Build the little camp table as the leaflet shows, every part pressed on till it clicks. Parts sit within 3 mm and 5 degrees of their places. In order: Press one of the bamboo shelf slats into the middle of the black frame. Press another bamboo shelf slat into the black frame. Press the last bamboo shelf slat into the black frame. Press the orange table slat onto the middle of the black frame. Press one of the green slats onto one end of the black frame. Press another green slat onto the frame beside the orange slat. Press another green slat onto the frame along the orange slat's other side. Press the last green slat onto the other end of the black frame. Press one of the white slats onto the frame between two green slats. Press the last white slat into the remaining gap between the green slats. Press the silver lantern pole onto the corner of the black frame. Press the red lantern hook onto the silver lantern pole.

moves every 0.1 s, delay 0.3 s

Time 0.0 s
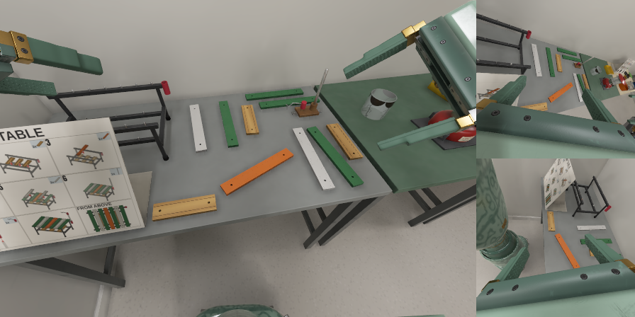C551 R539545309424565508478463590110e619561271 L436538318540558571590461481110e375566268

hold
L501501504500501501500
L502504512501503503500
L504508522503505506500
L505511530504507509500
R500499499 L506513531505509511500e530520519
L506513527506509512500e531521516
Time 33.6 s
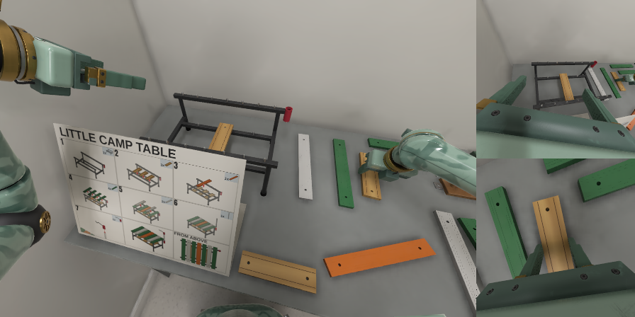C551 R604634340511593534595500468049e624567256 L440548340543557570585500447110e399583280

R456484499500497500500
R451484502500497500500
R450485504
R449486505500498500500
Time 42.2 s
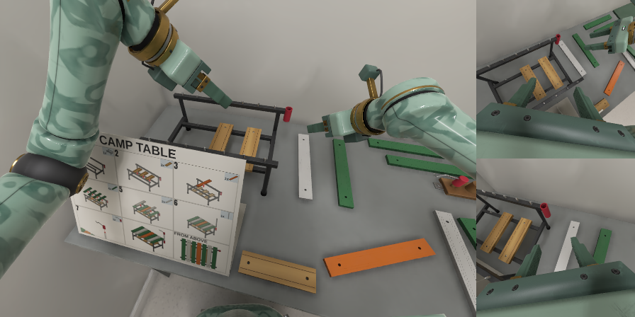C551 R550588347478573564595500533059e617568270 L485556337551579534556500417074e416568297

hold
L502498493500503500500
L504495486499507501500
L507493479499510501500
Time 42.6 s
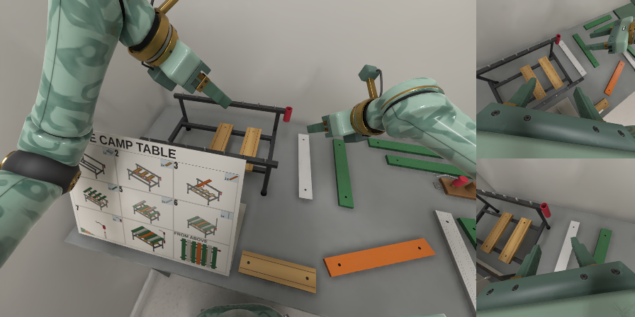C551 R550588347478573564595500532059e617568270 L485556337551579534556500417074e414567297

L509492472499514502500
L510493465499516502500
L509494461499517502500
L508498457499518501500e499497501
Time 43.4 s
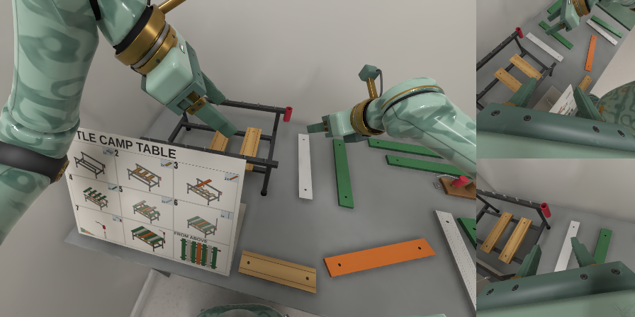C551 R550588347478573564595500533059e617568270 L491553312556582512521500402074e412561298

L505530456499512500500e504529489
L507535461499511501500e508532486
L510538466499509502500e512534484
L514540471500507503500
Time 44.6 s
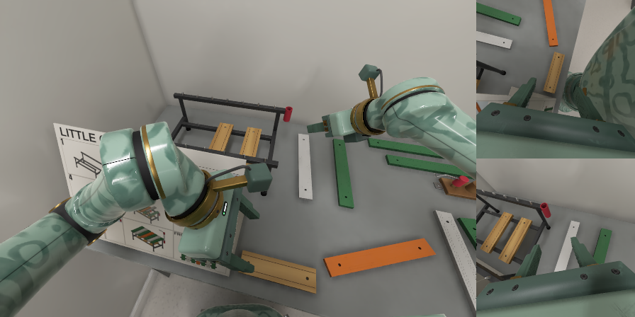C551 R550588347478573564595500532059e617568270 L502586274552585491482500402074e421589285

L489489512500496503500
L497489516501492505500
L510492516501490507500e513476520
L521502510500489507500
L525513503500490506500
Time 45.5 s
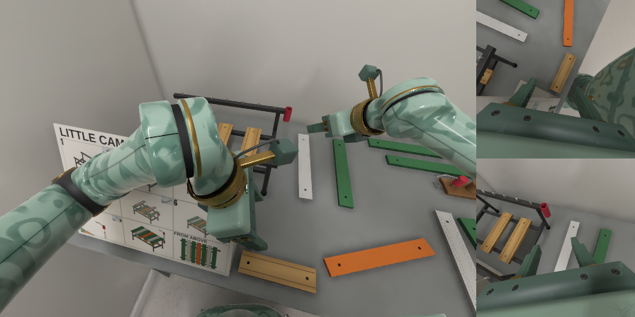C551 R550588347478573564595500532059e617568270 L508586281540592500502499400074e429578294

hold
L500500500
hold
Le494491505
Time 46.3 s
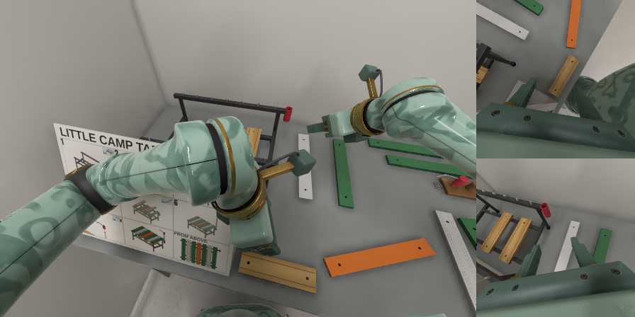C551 R550588347478573564595500532059e617568270 L510588281538592503507500400074e430576295

Le488465510
Le492476506
hold
L500499500
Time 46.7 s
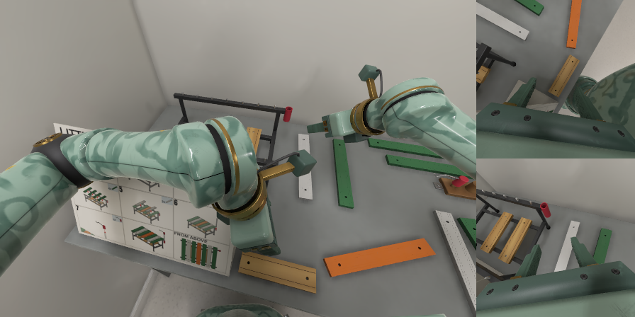C551 R550588347478573564595500532059e617568270 L510588281538592503507500400074e424562301

hold
hold
B499500499
B494497491
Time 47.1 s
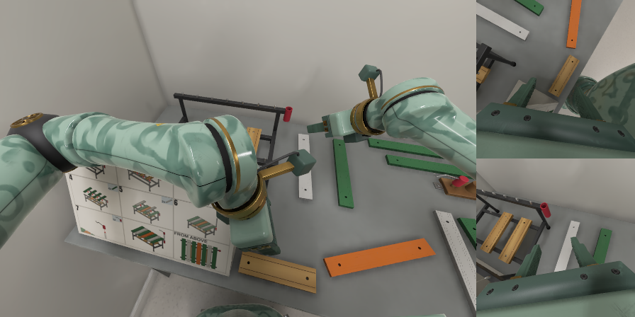C551 R550588347478573564595500532059e617568270 L510588281538592503507500400074e423556302

B484491476
L502499497500500500500 B473486460
B464483449
L501499497 B460482444
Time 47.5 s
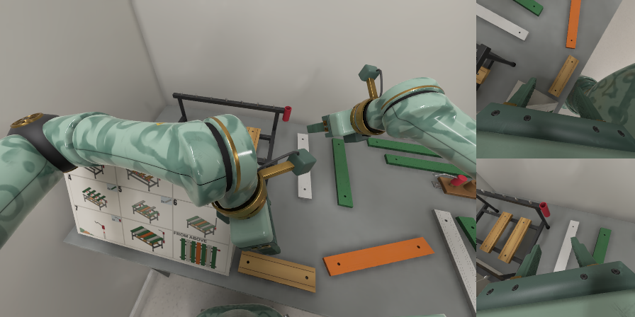C551 R550588347478574564595500532059e618568269 L510588281538592502507500400074e423556302

B461482444
B466484449
B474487461
B484492477
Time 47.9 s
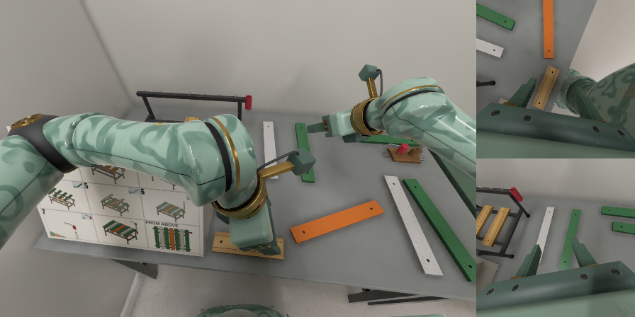C551 R550588347478573564595500532059e617568270 L510588281538592502507500400074e422556302

hold
hold
hold
hold
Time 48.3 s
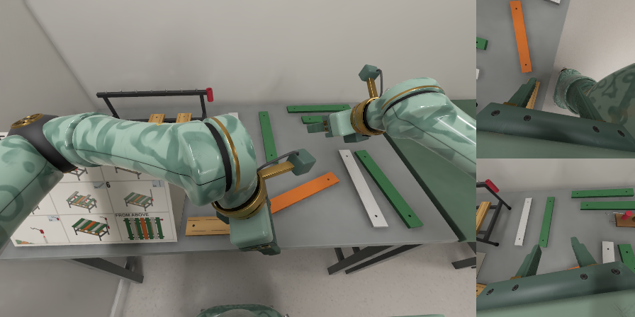C551 R549588347478573564595500533059e616568270 L510588281538592503507500400074e422556303

hold
hold
hold
L495506504
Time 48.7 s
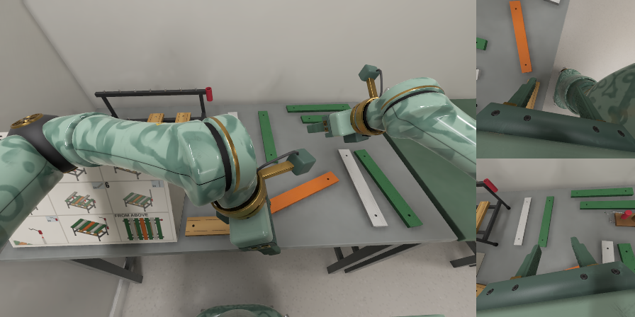C551 R550588347478573564595500532059e617568270 L510588281538592502507500400074e422556302

L489514508
L482522513
L476529517
L472533519
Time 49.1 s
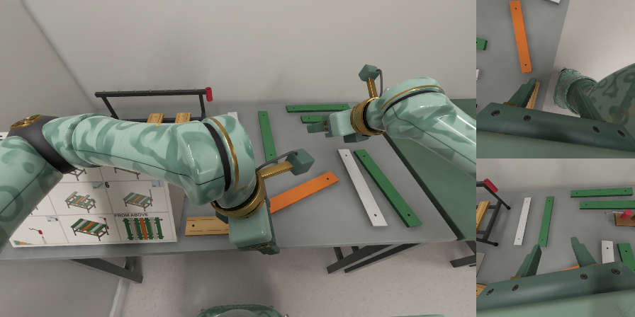C551 R550588347478573564595500532059e617568270 L509589281538592502507500400074e421557302

L469534519
L468533519500501501500
L468532518500502502500
L473528515501502502500
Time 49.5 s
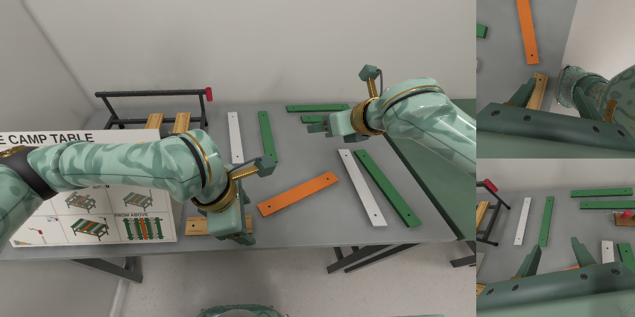C551 R550588347478573564595500533059e617568270 L499601289539592502507500400074e408568294

L479525512501502502500e486512482
L487520508
L494515504
L498510502
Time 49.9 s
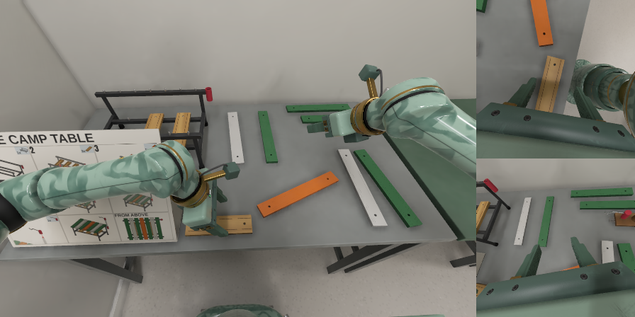C551 R550588347478573564595500533059e617568270 L486615297537593501504500400074e395575283

L499505500
L500502499
hold
hold
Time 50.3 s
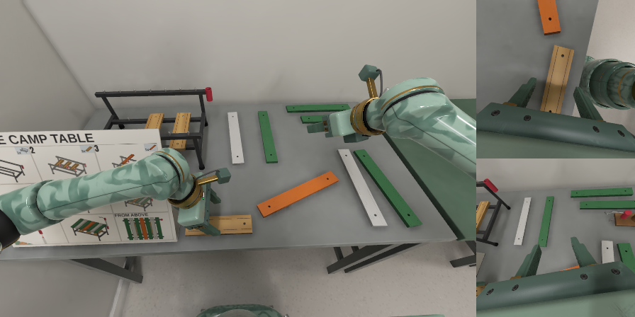C551 R550588347478573564595500532059e617568270 L483623299536593501503500400074e393579279

hold
L503508497500501500500
L505518495
L503520496500501501500
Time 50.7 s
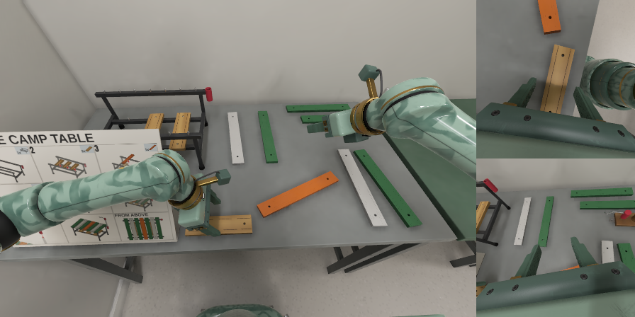C551 R550588347478573564595500532059e617568270 L483623299536593501503500400074e393579279

L501517498
L500513500
L500509500
hold
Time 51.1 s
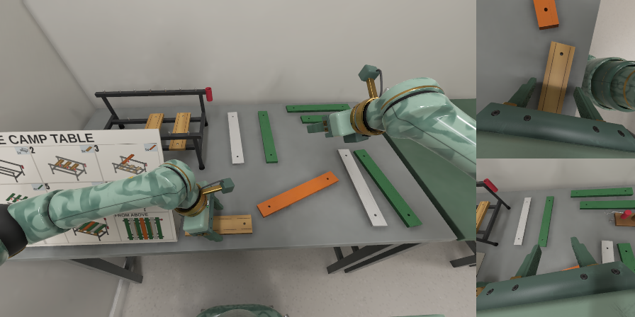C551 R550588347478573564595500532059e617568270 L484631298535594501502500400074e395583277

hold
L500499500500500500460
L499500500500500500460
L500500499500500500460
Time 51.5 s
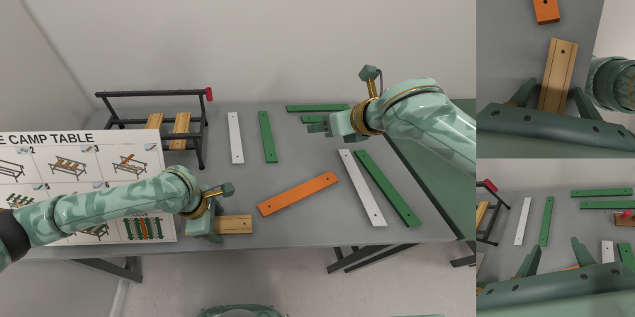C551 R550588347478573564595500532059e617568270 L484634298535594501502500400074e395585276

L500500499500500500490
L500500499500500500490
L500500500500500500490
hold
hold
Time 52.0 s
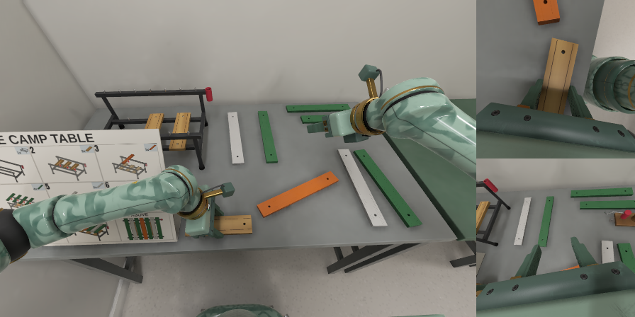C551 R550588347478573564595500532059e617568270 L484634298535594501502500400049e395585276

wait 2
R502501504500497500500 L500492500
R504503509501494500500 L500484501
R506505511502492501500 L503478506500497500500
R507505512502491501500 L506474513500495500500
R506503511502492500500 L508468521500492499500
R504503507501495500500 L508463529500489500500
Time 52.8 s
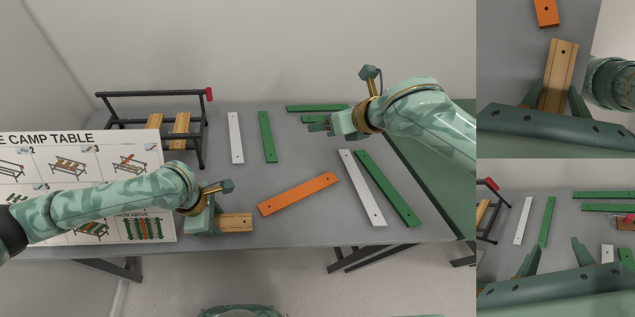C551 R551590350474573563592500538059e618568269 L484629298535594501503500400049e395583277

R502502503 L506461532500488500500
R501500501500499500500 L503459533500487500500
L500460534500486500500
L497461536500486500500
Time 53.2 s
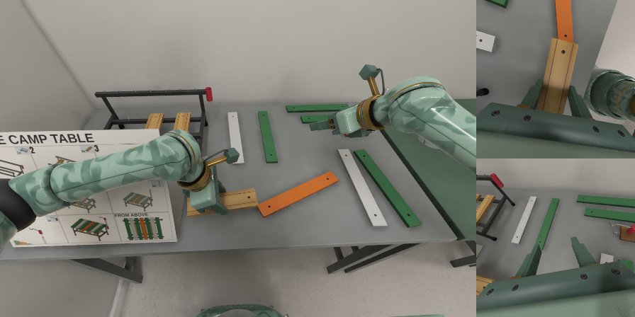C551 R553592354467572562588500547059e618568267 L488613311535594507519500402049e399572288

L492462536501486499500
L487463536501485500500
L482466536501485500500
L477470536500485500500
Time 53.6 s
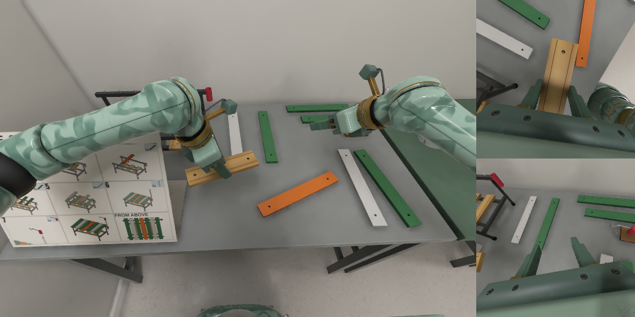C551 R553592354467572561588500548059e618568268 L487598325533594513537499407049e402563293

L471475536500484500500
L467480535501484500500
L462485534501484500500
L459490532501484500500
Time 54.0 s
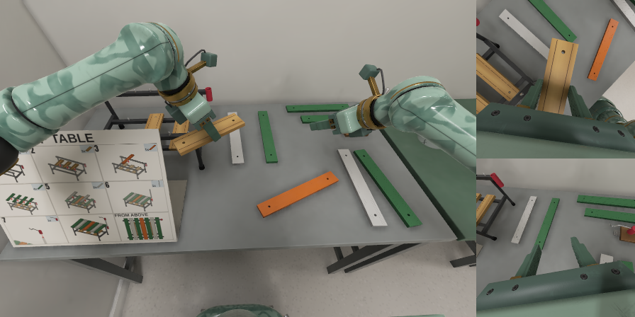C551 R553592354467572561588500548059e618568267 L476583343528594521560499420049e400550296

L458496530501484500500
L456501529500483500500
L457505528500484500500
L458508526501484501500
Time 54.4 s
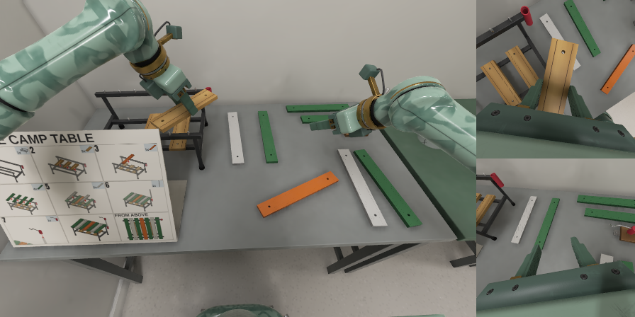C551 R553592354467572561588500548059e618568268 L461578356523593527576500435049e397547295

L463510523501486501500
L469509520501488501500
L478507515500491500500
L485505510500494500500
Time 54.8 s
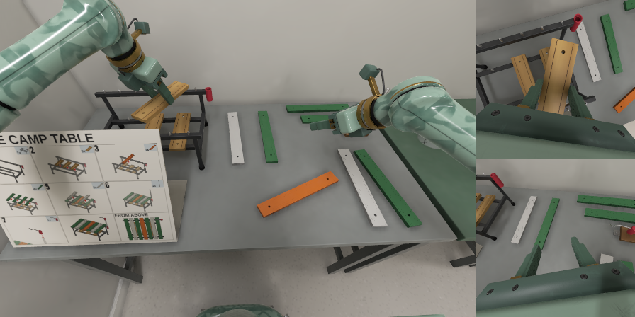C551 R553592354467572561588500548059e618568267 L442581369516594531590500456049e394547293

L493502504
L498500501
hold
hold
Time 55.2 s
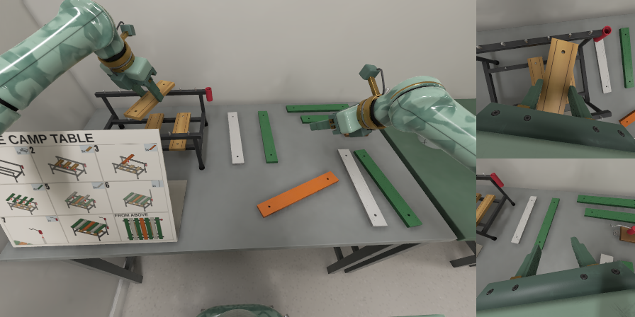C551 R553592354467572561588500548059e618568267 L434584375512594533594500467049e394547293

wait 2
Le498496499
Le496486499
Le494477498
Le495475498
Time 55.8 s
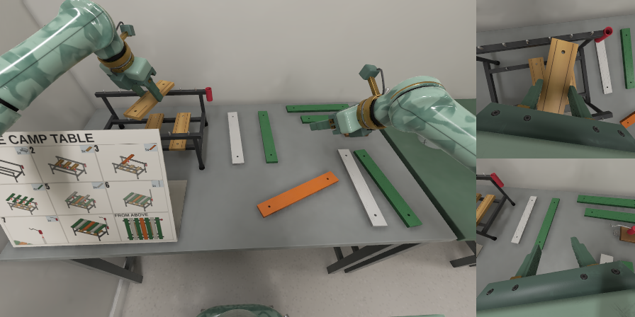C551 R553591354467572561588500548059e618568268 L433584375512594533594500466049e395548293

L500499499e497476499
Le499475499
Le501475499
Le503476499
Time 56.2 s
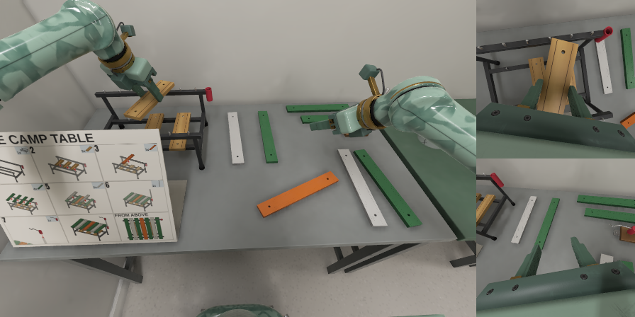C551 R553592354467572561588500548059e618568268 L434584375512594533594500466049e393539293

Le504475498
Le506476499
Le508477500
L501498500e510476499
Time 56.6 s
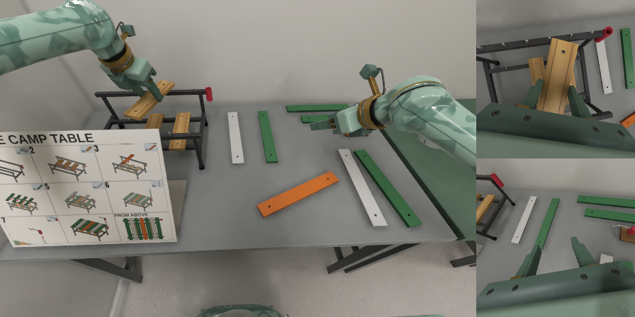C551 R553591354467572561588500548059e618568268 L434584375512594533594500466049e393529293

Le509479499
Le506487499
R500500499e500501500 L499500499500499500500e504492500
Le505491500
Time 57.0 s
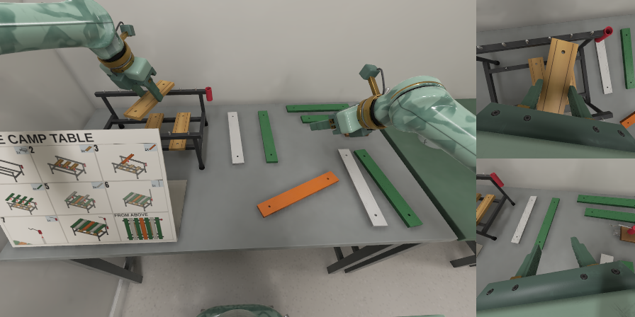C551 R553591354467572561588500548059e618568267 L434584375512594533594500466049e397517292

hold
hold
L491498499500498500500
L482496499500495500500e487506495
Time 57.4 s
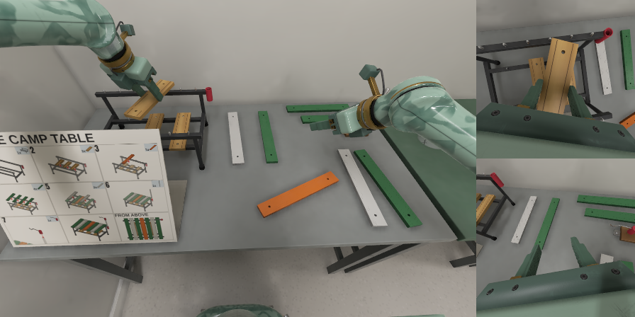C551 R553592354467572561588500548059e618568267 L433584375511594533595500467049e398515292

L471493498500491500500e481509492
L462493498500487500500e481506490
Re499500500 L456497498500486500500e481508489
L453503497500485500500e482509489
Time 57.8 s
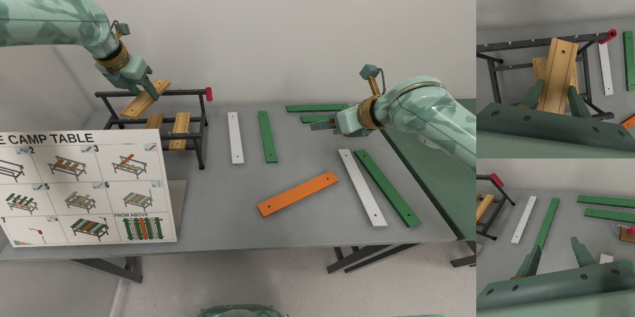C551 R553591354467572561588500548059e618568267 L430583375510594534596500471049e396516291

L456516497500486500500
L465529498500489501500
L475536499500493501500
L485537499500496500500
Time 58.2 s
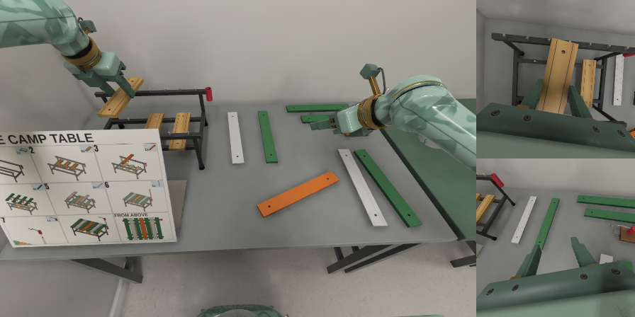C551 R553591354467572561588500548059e618568267 L411582375503594535600500491049e387519287

L492533498
L497527499501499500500e502509503
L499520499e502507503
L500513499
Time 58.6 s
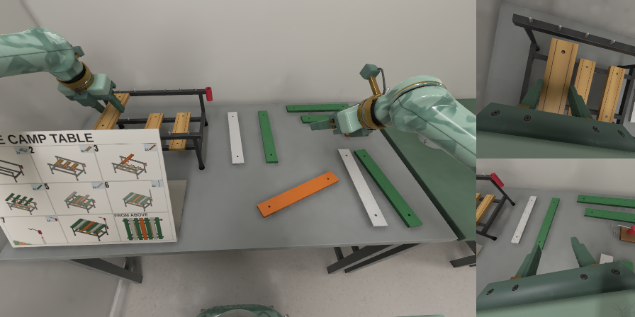C551 R553591354467572561588500548059e618568267 L399597374499594535600500504049e385527286

L500508499
L500504500
hold
hold
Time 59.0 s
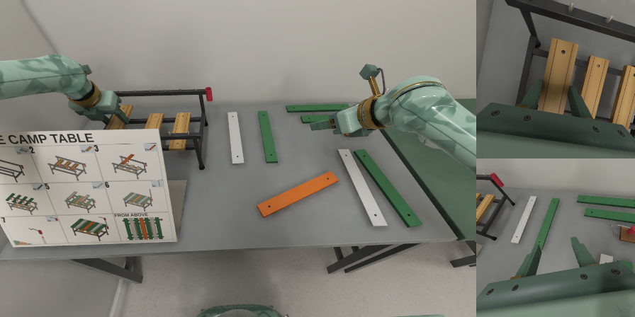C551 R553591354467572561588500548059e618568267 L398607374498594535600500505049e385532287

hold
hold
L499503500
L498507500500501500500
L498508500
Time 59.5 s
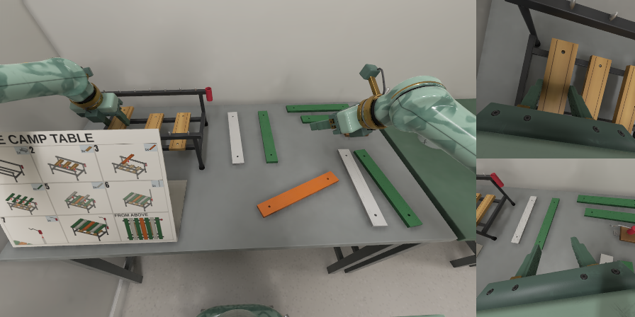C551 R553591354467572561588500548059e618568267 L398608374498594535600500504049e385532287

L498507500500501500500
L499506500
L499505499
L500505499
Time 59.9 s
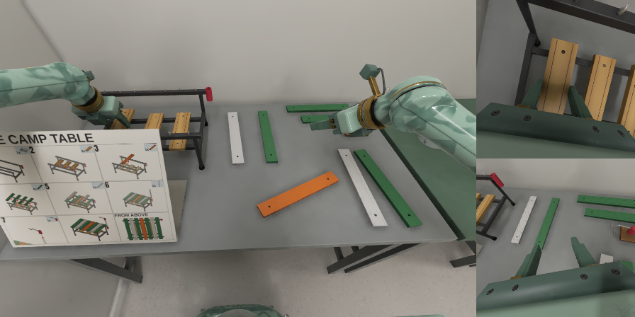C551 R553591354467572561588500548059e618568267 L398612374499594535600500503049e385534288

L500505499
L500506500
L500508500
L500510499
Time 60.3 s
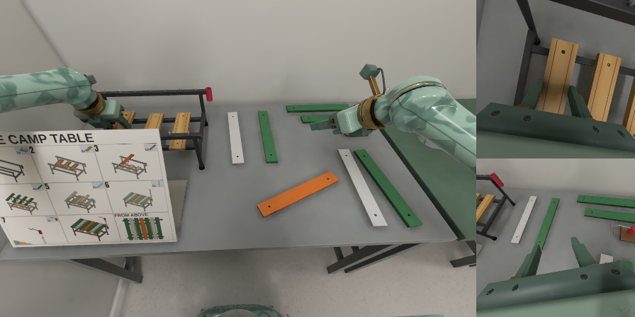C551 R553591354467572561588500548059e618568267 L397614374499594535600500503049e386536288

L500511499
L500515499
L500518499499500500500
L500519499
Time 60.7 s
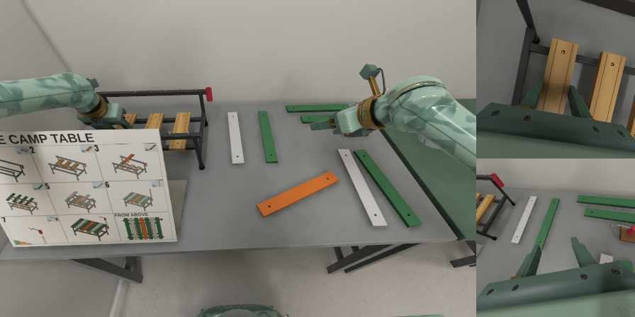C551 R553591354467572561588500548059e618568268 L397617375499593536600500503049e386538289

hold
hold
hold
L500510499
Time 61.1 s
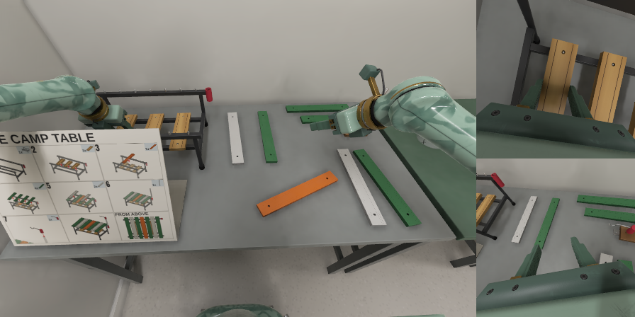C551 R553591354467571562588500548059e618568268 L397618376498593538600500503050e386539289

L500504499e503498503
L500500499
L500497499
hold
hold
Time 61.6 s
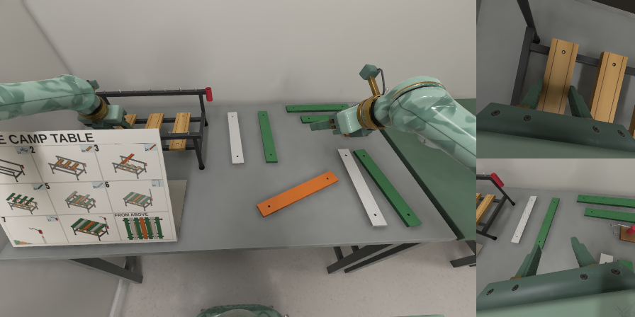C551 R553591354467572561588500548059e618568268 L397618375499593537600500503049e386538289

hold
L501498498
L501500499499500500510
hold
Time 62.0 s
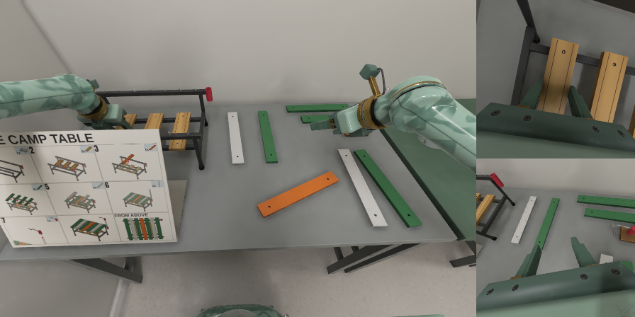C551 R553591354467572561588500548059e618568267 L397618374499593536600500503049e386538288

hold
hold
L500500499
L500495499
L500490499
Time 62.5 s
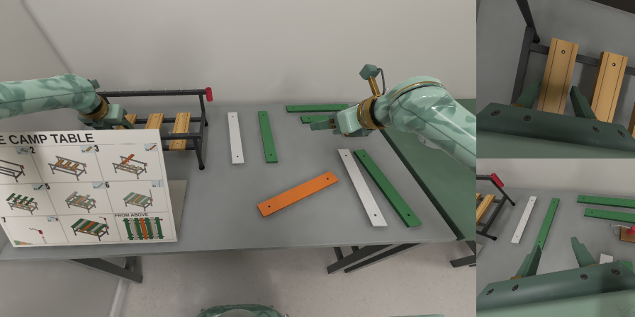C551 R553591354467572561588500548059e618568267 L397618375499594535600500503059e387538289

L500488499
L501487499500500500503
L509488499500502500500
L519491498501503500500
